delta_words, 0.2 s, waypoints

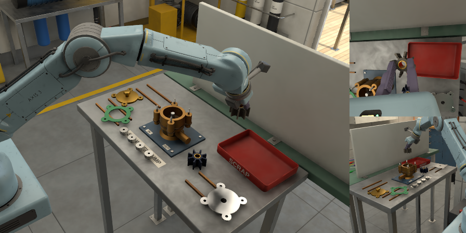R 222 557 804, 38 82 43, 75 0 -66, 26. Base. Camera 717, 3 60 80, 100 -4 0

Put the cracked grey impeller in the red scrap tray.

R right 31 down 38 near 7 cw 1 close 6 B500500500
